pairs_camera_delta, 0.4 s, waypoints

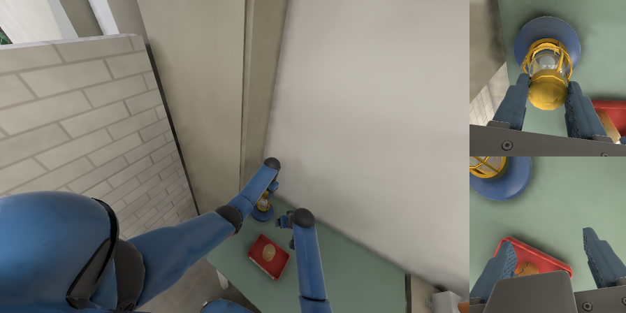R 245 324 774, 2 46 89, 100 4 -4, 80. L 167 205 880, 0 74 68, 67 50 -55, 42. Base. Camera 927, 0 -74 -68

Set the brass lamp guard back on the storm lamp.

R: position x=+0 y=+0 z=+0 | L: position x=-1 y=+8 z=+6 rotation rx=+0.0 ry=+10.4 rz=+9.8 grip=-10 | base forward=+0 left=+0 turn_left=+0.0
